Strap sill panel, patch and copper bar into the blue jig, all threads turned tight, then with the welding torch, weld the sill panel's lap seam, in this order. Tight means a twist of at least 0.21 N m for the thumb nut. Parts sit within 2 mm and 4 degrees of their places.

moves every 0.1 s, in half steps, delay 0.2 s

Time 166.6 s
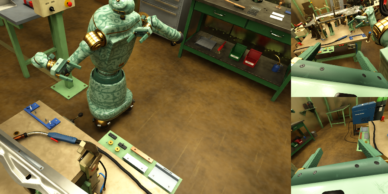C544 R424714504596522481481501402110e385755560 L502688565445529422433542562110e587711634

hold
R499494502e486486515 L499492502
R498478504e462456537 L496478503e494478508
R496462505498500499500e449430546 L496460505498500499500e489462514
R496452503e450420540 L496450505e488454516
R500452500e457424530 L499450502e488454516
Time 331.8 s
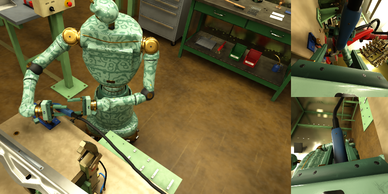C544 R417747462600495507507595469035e352730528 L413751472405489471500406534074e532754516

hold
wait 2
L500498504
hold
hold
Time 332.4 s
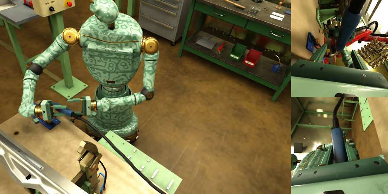C544 R417747462600495507507595468035e352730528 L413751472405489470501406534074e532754517

hold
R496494505 L479496497
L458492491499500502496
L450490489
R496496505 L452492488498498499492
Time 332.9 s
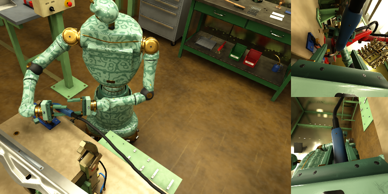C544 R417747462600495507507595468035e352730528 L410751472405488470501406534074e528754516

L460492490
L467494491
L480496495
hold
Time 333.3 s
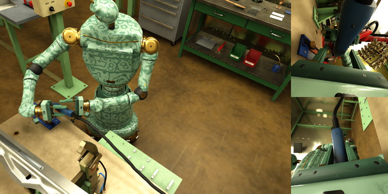C544 R417748462600495507506595469035e352730528 L400750469405488470501406535066e519752514

hold
hold
hold
L501498503500500500470
hold
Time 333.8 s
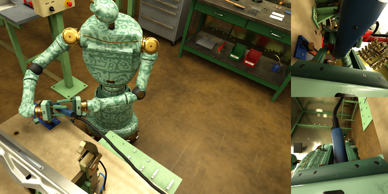C544 R417748462600495507506595469035e352730528 L399749468405488470501406535062e518752514

L499498502
R496494503
L499498502
R499494502 L502498501
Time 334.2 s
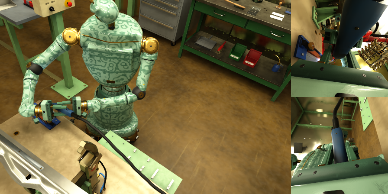C544 R417748462600495507507595469035e352730528 L399750468405488470501406534043e518752514

R502494501
R502494501 L504498500
R502494501
R502494501 L503498499499500497504
